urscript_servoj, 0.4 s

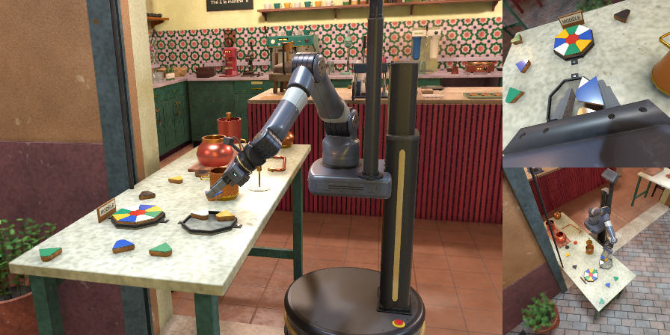R joints -73 57 64 -60 53 -79, 394 559 891, 75 9 -65, 13 -99 1, 47. Torso joints 456. Base. Camera -99 1847 1337, 27 -93 -26, -96 -27 -3
servoj([-1.2708, 0.9902, 1.1182, -1.0458, 0.9265, -1.3828])
rq_move(146)
set_torso([0.456])
set_base([0.000, 0.000, 0.0000])

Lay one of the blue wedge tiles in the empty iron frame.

servoj([-1.2891, 1.0905, 1.0110, -1.0234, 1.0217, -1.3151])
rq_move(155)
set_base([0.000, 0.000, 0.0001])
